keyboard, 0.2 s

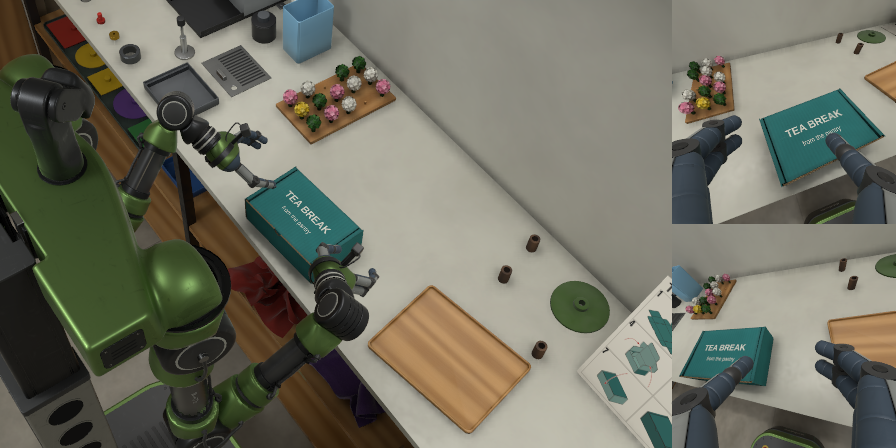R 111 1468 949, 37 65 67, 76 19 -62, 67, tips 0 -43 146, 12 42 146, -12 42 147. L -80 1472 1207, 71 64 29, 27 13 -95, 92, tips 0 55 146, 12 -54 147, -12 -54 147. Base. Camera 1679, 4 81 58, 100 -5 0

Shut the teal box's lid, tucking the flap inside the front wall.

esc
